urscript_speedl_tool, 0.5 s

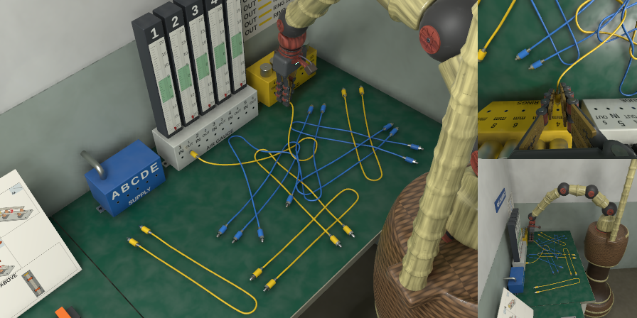R 71 1128 1272, -7 100 7, -71 0 -70, 12. Base. Camera 1186, -5 74 67, 100 6 0

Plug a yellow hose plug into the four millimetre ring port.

speedl(in_tool([-0.032, 0.001, -0.001, 0.01, 0.02, -0.01]), a=5)
rq_move(255)
set_base([0.000, 0.000, 0.000])
